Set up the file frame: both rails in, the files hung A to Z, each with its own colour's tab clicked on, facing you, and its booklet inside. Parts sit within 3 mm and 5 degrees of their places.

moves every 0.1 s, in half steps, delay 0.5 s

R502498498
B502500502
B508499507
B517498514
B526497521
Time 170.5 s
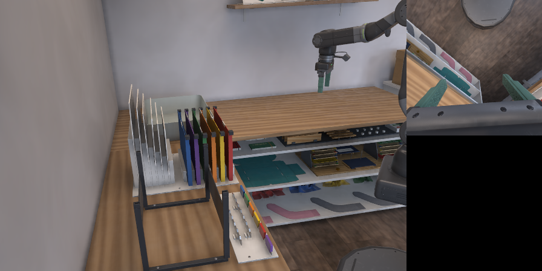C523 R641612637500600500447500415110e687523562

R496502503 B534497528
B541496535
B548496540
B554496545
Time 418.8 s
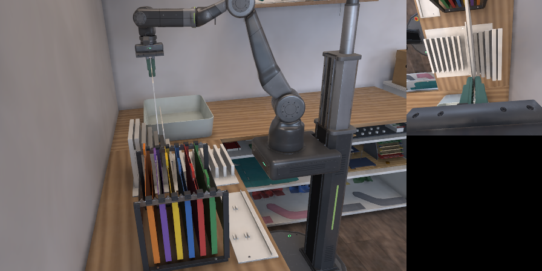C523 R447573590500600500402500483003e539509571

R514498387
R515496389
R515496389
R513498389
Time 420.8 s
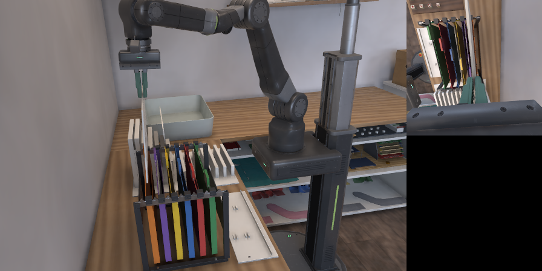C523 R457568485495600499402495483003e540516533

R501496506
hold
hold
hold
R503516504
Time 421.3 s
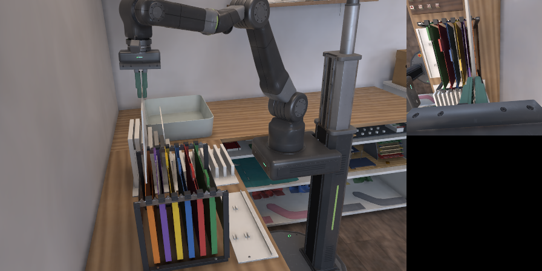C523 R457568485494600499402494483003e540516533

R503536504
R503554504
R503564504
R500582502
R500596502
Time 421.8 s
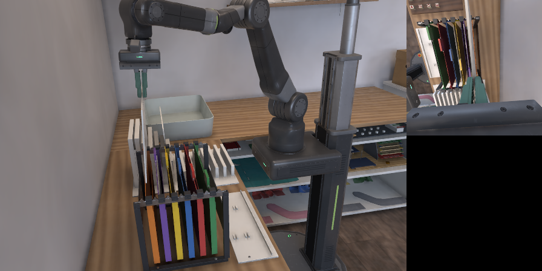C523 R457568485494600499402494483003e540516533

R500604502
R501602504
R500602502
R500602502
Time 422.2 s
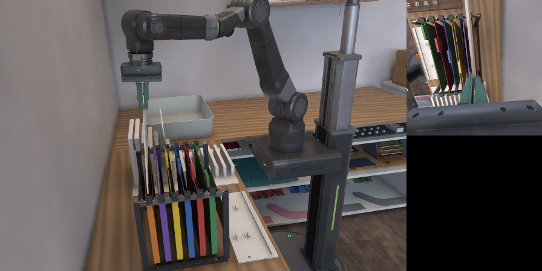C523 R457581485494600499402494483003e540516533

R500600502
R500596502
R501580504
R501558504
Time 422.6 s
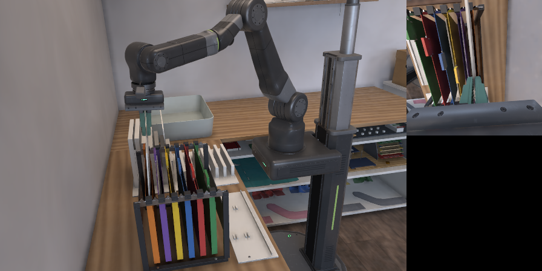C523 R457601485494600499402494483003e538518531

R500538502
R502526502
R502514502
R502504502500500500510
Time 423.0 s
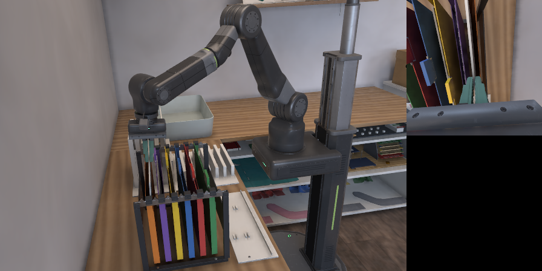C523 R456623485494600499402494483003e532523527

R500498502500500500505
hold
hold
hold
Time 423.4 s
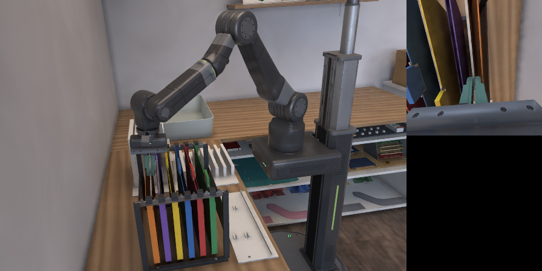C523 R456633485494600499402494483003e529527524

hold
R503498504
hold
hold
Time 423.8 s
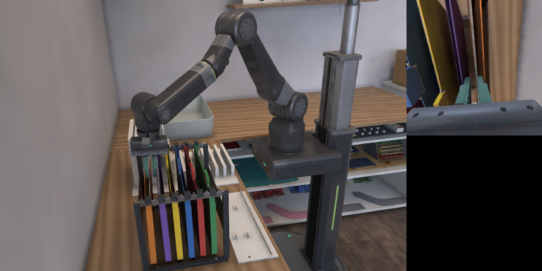C523 R456634485494600499402494483013e529527524

hold
hold
R502478502
R505456503
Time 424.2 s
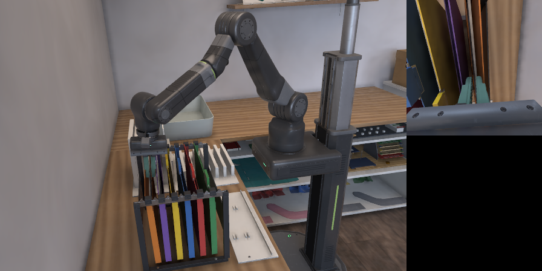C523 R456634485494600499402494483007e529527524

R507426503
R508412509500500500515
R505422534500500498500
R505448564
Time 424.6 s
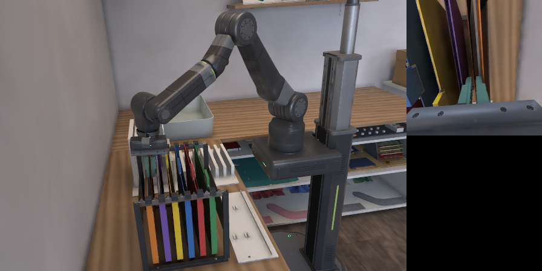C523 R456634485494600499402494483007e529527524

R502474589
R502490602
R503500607502500498500
R503500607
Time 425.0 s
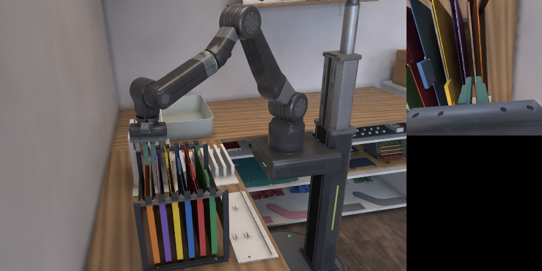C523 R457621486494600499402494483007e533522528

R501500606
R501498606500500498500
R503498607
R503498607502500498500
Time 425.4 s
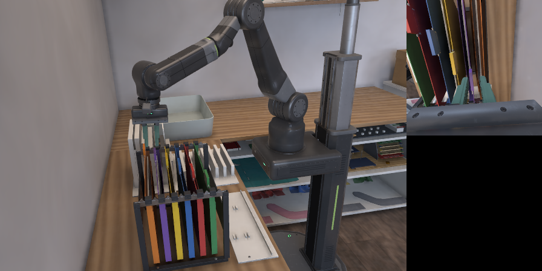C523 R457614502495600499402495483022e537516538

R503500606
R501500606
R503500606502500498500
R503498606
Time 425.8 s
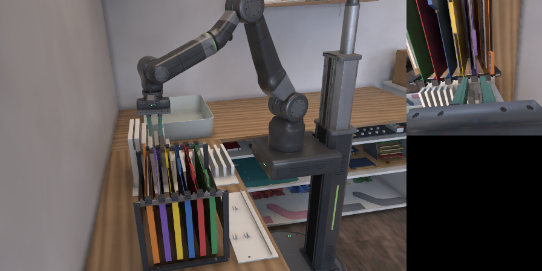C523 R457614525497600499402497483022e538512548

R502500604
R503500597502500498500
R503498579
R503498556
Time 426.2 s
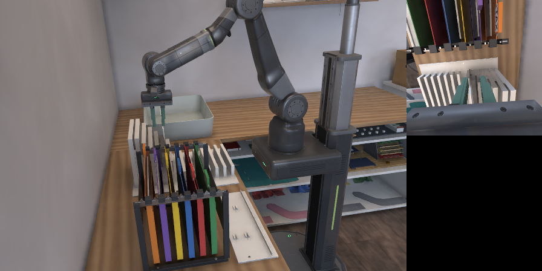C523 R457614550498600499402498483022e538510559

R504498528
hold
R502498500
hold
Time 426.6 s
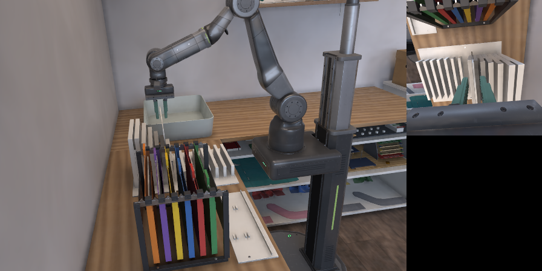C523 R457614569500600499402500483022e537510565

hold
hold
R504500497
hold
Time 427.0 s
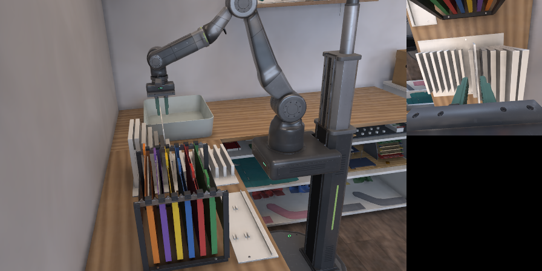C523 R457614577500600500402500483022e537510567

hold
hold
R499500515
R494502534
R489506559500500498500
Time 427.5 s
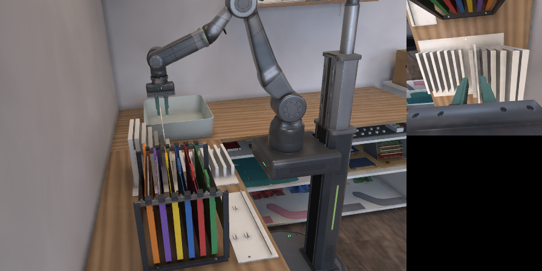C523 R457615576500600500402500483022e537510567

R485508578501500496500
R480510585
R482514581502500498500
R489526559
R497538535
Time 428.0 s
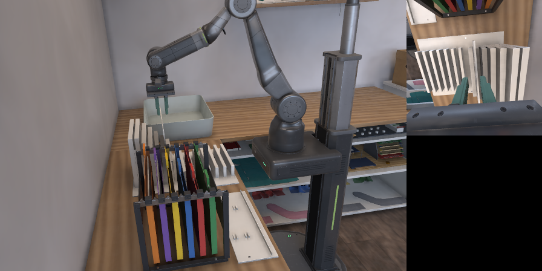C523 R456615579500600500402500483022e536510568

R499538515500500500500
R501532504
hold
R504504497
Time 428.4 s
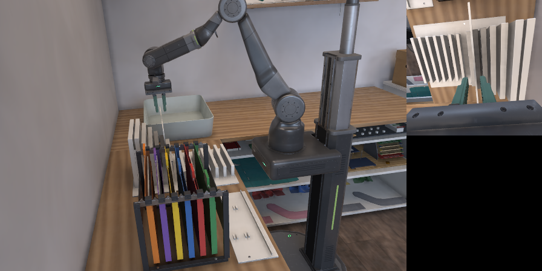C523 R452617596503600500402503482022e529514575

hold
hold
R502498500500500500478
hold
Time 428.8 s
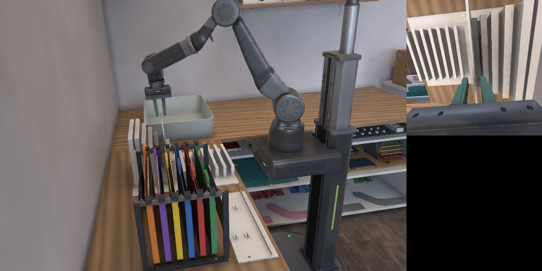C523 R451626601504600500402503483022e524518577

hold
hold
hold
hold
R502496500
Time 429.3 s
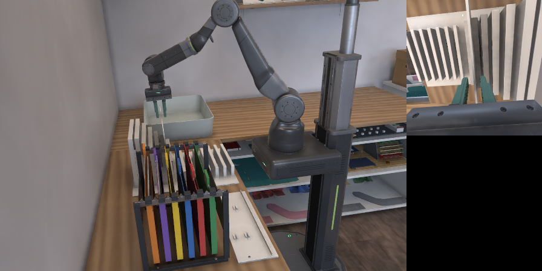C523 R451626601503600500402503483022e524518577

R502478500
R502452500
R502420498
R502398498
R504388499
R502388500
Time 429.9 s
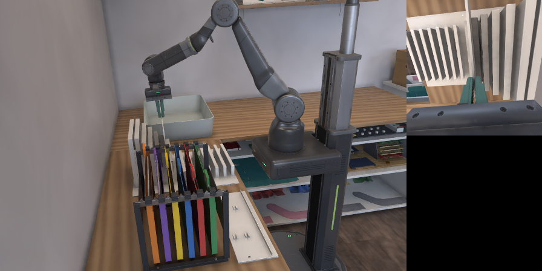C523 R451625601504600500402504483003e525517577

R502388500
R502388498
R504390487
R507396472
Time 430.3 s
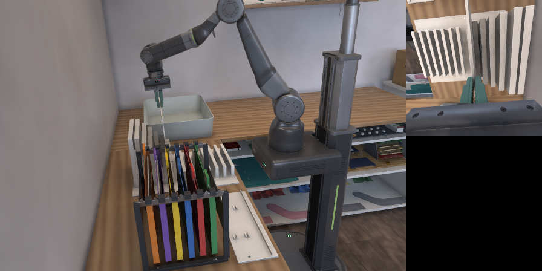C523 R451611601503600500402503483003e530514577

R511414445
R516438417500500502500
R518466398
R521486392
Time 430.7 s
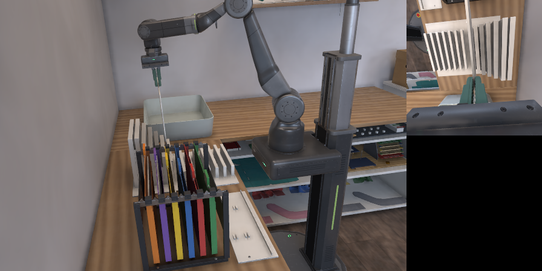C523 R451587601503600500402503483003e536510576

R519496392498500502500
R519498392
R521496392
R521496390
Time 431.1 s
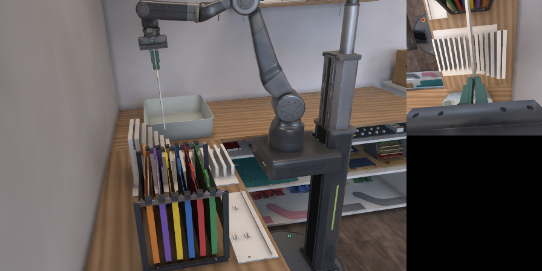C523 R453570590503600500402503483003e542508572

R521496390498500502500
R521498392
R522496394
R522496394
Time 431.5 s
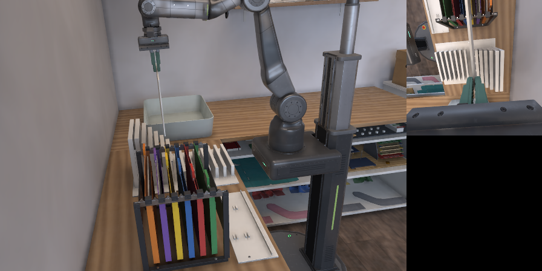C523 R457568568502600501402502483003e548505566

R528498395498500502500
R539498396499500504500
R550498402499500504500
R557498407499500504500
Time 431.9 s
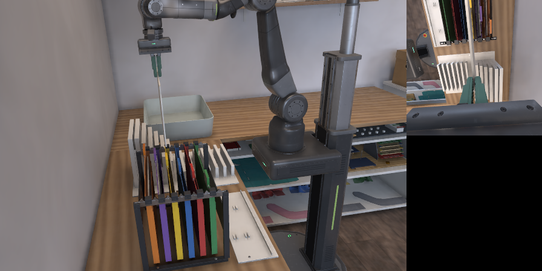C523 R461568541501600500402501483003e552505558

R560500411497500505500
R558498415497500505500
R548498431
R533498451498500502500
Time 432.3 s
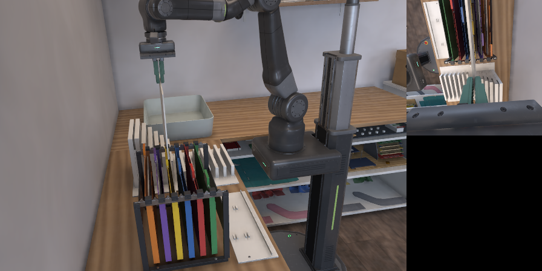C523 R468568519499600500401499483003e556505552

R518500476
hold
hold
R501496504
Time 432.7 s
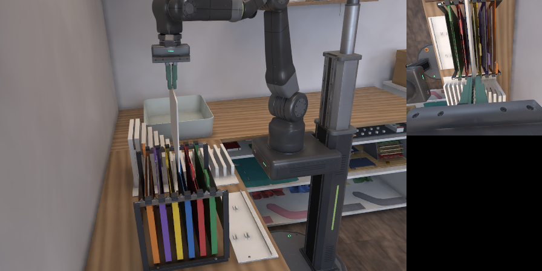C523 R480568500495600499402495483003e561504549

hold
hold
hold
R501498504
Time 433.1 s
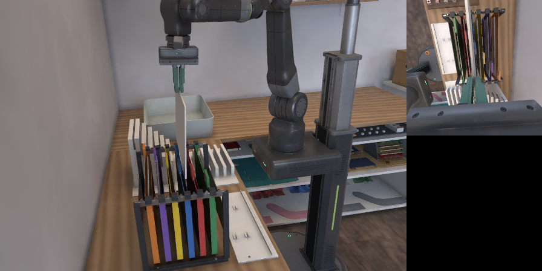C523 R483568495495600499402494483003e562504549

hold
R501496504
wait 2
R503516504
R500538502
R500556502
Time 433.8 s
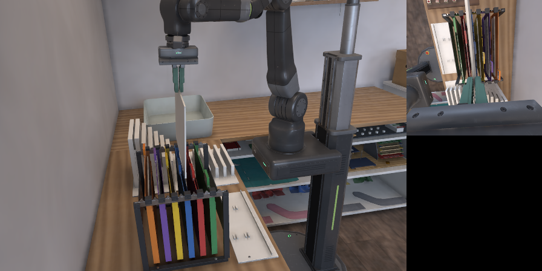C523 R483568495495600499402495483003e562504549

R500566502
R500582502
R498596502
R498604502
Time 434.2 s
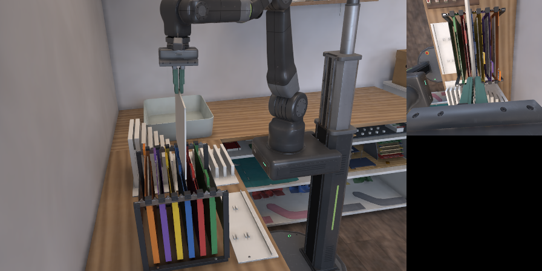C523 R483570495495600499402494483003e562504549

R500604502
R500602502
R500602502
R500600502
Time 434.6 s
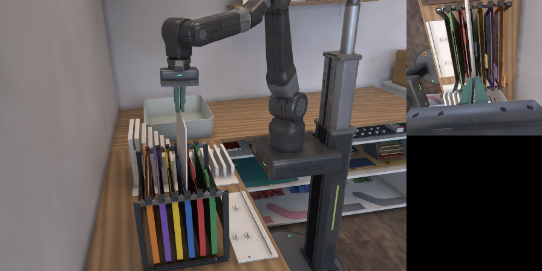C523 R482589495495600499402494483003e559505546

R500596502
R500578502
R500560502
R500540502
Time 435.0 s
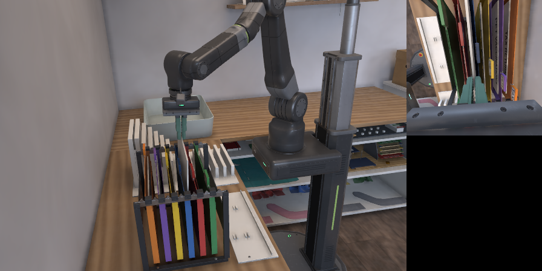C523 R482609495495600499402494483003e555507542

R500526502
R502512502
R503504504500500500510
R502498502498500500505
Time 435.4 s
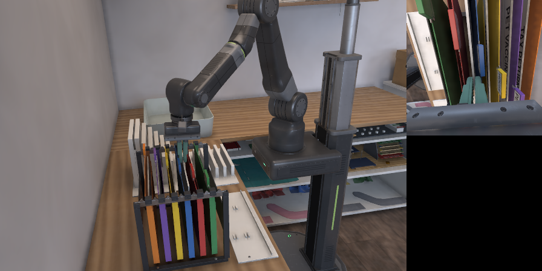C523 R482630495495600499402495483003e546513534

hold
hold
R498500502
hold
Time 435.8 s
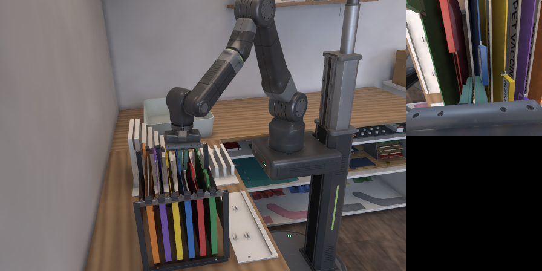C523 R482634495495600499402495483003e544515532

hold
hold
hold
hold
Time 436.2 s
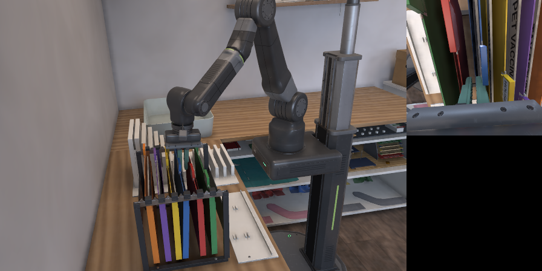C523 R482634495495600498402494483007e544515532

R503478504
R505454503
R507426503
R508408500500500500540
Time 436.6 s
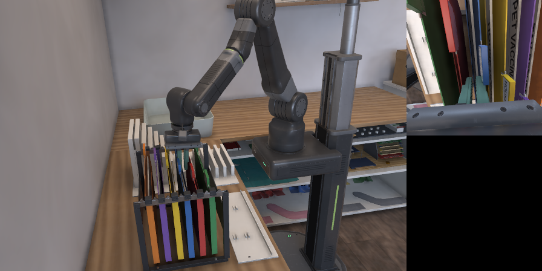C523 R482634495495600498402494483007e544515532

R520404486502500498540
R532410467502500498540
R542416453502500498540
R547420448501500496540
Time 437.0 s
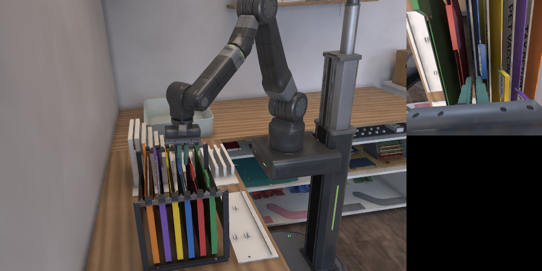C523 R482628495495600498402494483007e546513534

R548424446501500496540
R548424444499500496540
R548426444499500496529
R545430448
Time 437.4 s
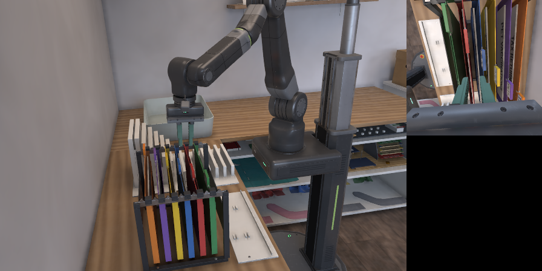C523 R488606489496600499402496483043e557507540

R537442460502498498500
R525458473
R514478487500500498500
hold
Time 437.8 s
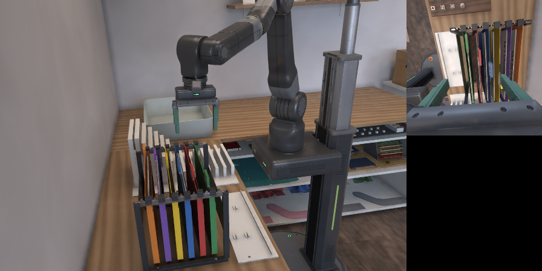C523 R498590476498600499401498483110e562506540

hold
hold
hold
hold
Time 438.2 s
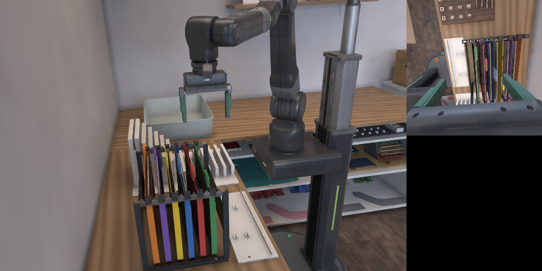C523 R504581470499600500402500482110e564506538

hold
R500518498500500500460
R496540493500500500460
R495568485500500500460
R495586483
R494596481498500500460
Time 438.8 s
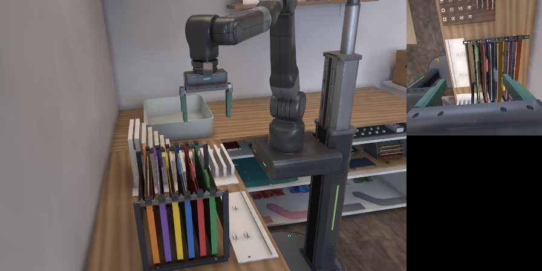C523 R504581470500600500402500483110e564506538

R495590483498500500460
R498576488500500500460
R499560494
R500552500
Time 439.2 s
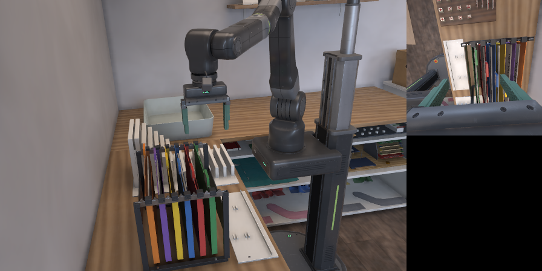C523 R503592467500600500402500483090e562508535

R500550502
R500548502
R500546502
R503540504
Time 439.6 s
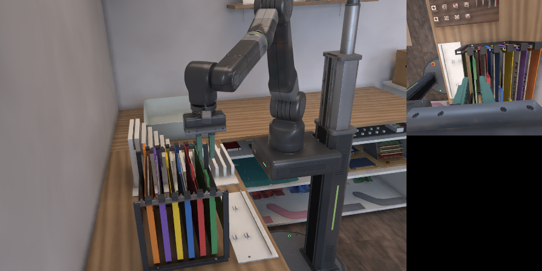C523 R502610463500600500402500482020e558512527

R503530504
R500514502
R500502502
hold
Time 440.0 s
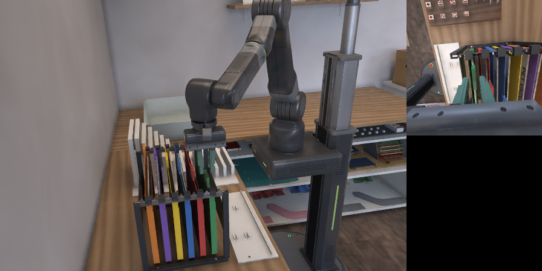C523 R502621463500600500402500483020e556515523

hold
R502498502500500500480
hold
hold
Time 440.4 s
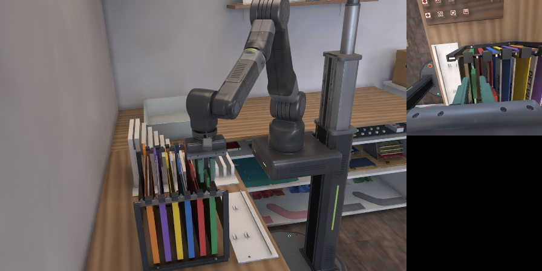C523 R502627463500600500402500483020e554517520

R501498504
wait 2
R500496502
R502494502
hold
R503498504
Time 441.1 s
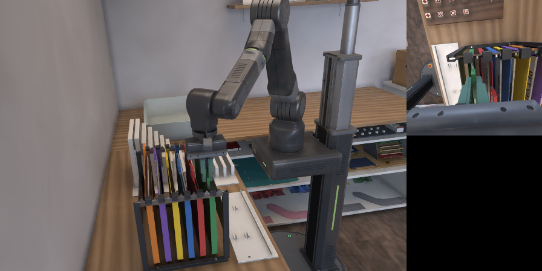C523 R502627463500600500402500483007e554517520

R503500504
R502500502
R502498502498500500513
hold
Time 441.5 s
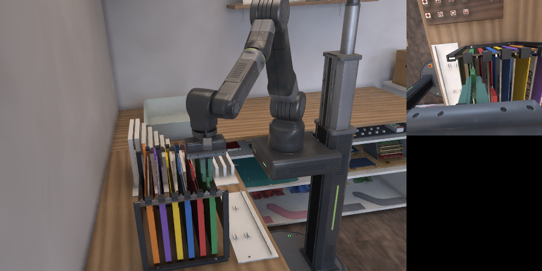C523 R502626463500600500402500483007e554517520

hold
R500500502
hold
hold
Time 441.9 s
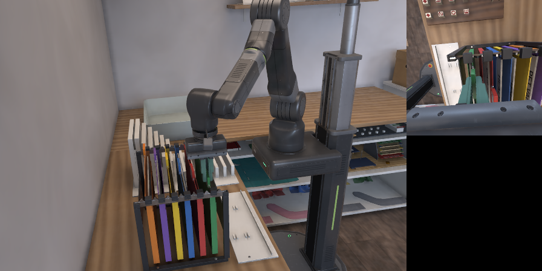C523 R502627463500600500402500482007e554517520

hold
hold
R502480502
R501458504
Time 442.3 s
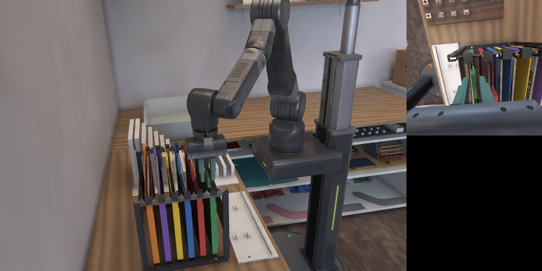C523 R502627463500600500402500482020e554517520

R492438512
R482434522
R461456538
R447490551
R454518544
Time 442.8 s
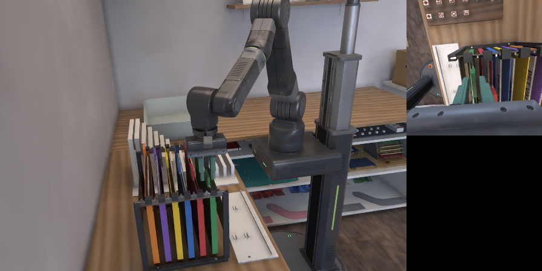C523 R502623463500600499402500482020e555515522

R475534527
R492544512
R499546504
R500538502
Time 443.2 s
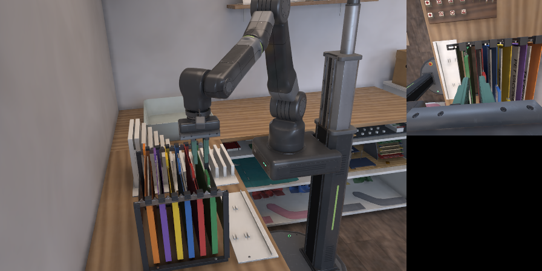C523 R496614469500600499402500483020e555513527

R501526504
R503512504
hold
R502498502
